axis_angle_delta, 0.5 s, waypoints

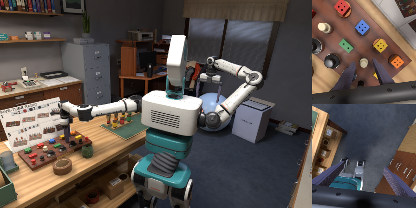R 341 -151 406, 0 0 -100, 0 -100 0, 128. L -82 723 65, 0 0 -100, 81 59 0, 57. Base. Camera -1031 -345 884, 86 36 -37, 40 -91 5

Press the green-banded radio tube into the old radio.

right position: 0.0 0.0 0.0
left position: 0.9 0.0 4.3; rotation: -0.34 0.17 0.93 0.3
base: 0.0 0.0 0.0
